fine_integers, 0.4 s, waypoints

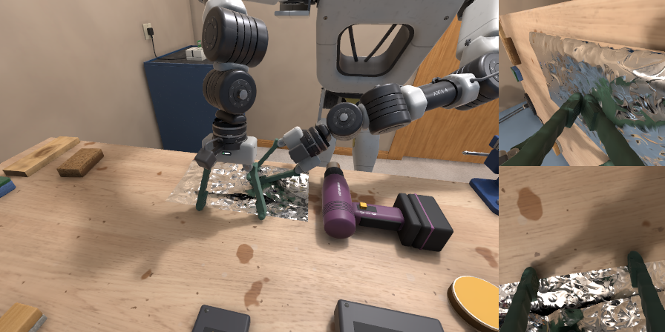R 691 -343 14, 14 0 -99, 1 -100 0, 124. L 584 -316 20, 21 -79 -58, 26 62 -74, 0. Camera 1065 -214 391, -81 -19 -56, -22 98 -1
69055,-34274,1411,-31328,-143,-2257,12400,58368,-31554,1976,2045,25449,-12348,0

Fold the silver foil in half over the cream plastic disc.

69044,-34289,1213,-31323,-146,-2234,12400,59906,-31595,1955,2040,25453,-12338,0
